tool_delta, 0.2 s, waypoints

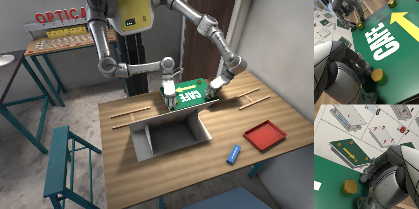R 57 740 734, 0 100 0, 5 0 -100, 27, tips 15 30 134, 26 72 135, 7 73 136, -11 43 71. L 314 740 791, -1 100 0, 93 1 37, 28, tips 15 -29 134, 26 -75 136, 6 -70 134, -11 -43 71. Base. Camera 819, -3 71 70, 100 4 0

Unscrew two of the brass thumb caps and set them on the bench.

R496490500500500499501t500499500i500499500m500500500r500500499 L495491500499499499497t500500500i498506499m501498501r500501500
